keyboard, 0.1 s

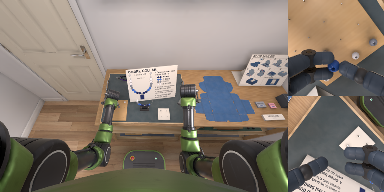R 278 741 377, 0 100 -1, -68 0 -74, 20, tips 0 -19 129, 12 18 131, -12 18 131. L -248 880 435, 0 100 0, -66 0 75, 5, tips 0 12 128, 12 -11 130, -12 -10 130. Base. Camera 1769, 0 87 50, 100 0 0

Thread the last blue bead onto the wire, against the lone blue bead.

L> d16 r16 x5
